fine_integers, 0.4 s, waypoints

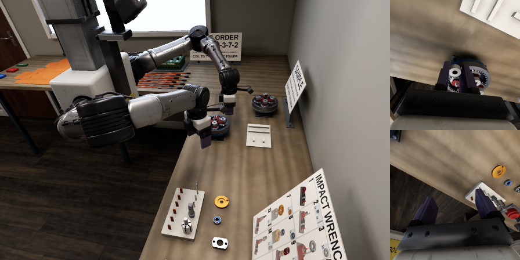R 447 -129 181, 0 1 -100, 71 -70 -1, 79. L 524 191 97, 1 1 -100, 17 -99 0, 24. Base. Camera 623 -770 727, -22 76 -61, 97 22 -8
44712,-12939,18086,-28912,-12130,25,7943,52368,19125,9683,-31254,-2667,-93,2356,0,0,0

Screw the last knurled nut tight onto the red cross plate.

44653,-12920,18109,-28917,-12133,28,7943,47129,16761,11576,-29237,-11394,38,1382,19,0,0
